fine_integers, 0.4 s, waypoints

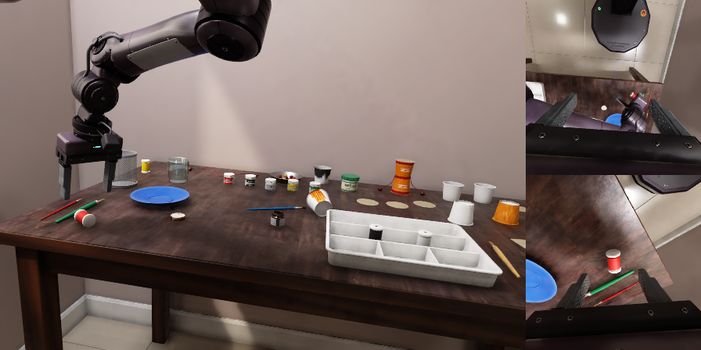R 466 86 82, 13 22 -97, -86 51 0, 75. L 303 -37 431, 0 0 -100, 0 100 0, 110. Camera -201 -389 317, 96 16 -24, 18 -98 7
46595,8596,8221,-14392,25279,1870,7478,30250,-3724,43144,-5,-31396,-22,11000

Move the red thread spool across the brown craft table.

47081,9690,2083,-14392,25272,1876,5378,30263,-3694,43099,-4,-31404,-21,11000
